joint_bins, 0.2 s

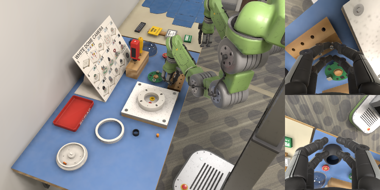R joints 31 -13 46 83 110 160 -51, 404 -387 130, 0 1 -100, -64 77 1, 17, tips 18 -17 147, 18 17 146, -18 16 146, -18 -16 146. L joints -37 0 45 50 39 -117 -32, 444 -73 38, 0 0 -100, 30 95 0, 2, tips 18 8 147, 18 -10 147, -18 -6 147, -18 8 147. Torso joints 825. Base. Camera -27 900 1042, 38 -57 -72, -82 -57 2

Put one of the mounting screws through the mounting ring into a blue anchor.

128 128 128 128 128 128 128 36 128 128 128 128 128 128 128 128 128 128 128 128 128 128 130 128 129 126 129 0 128 126 127 128 130 128 128 129 127 128 129 127 128 128 128 128
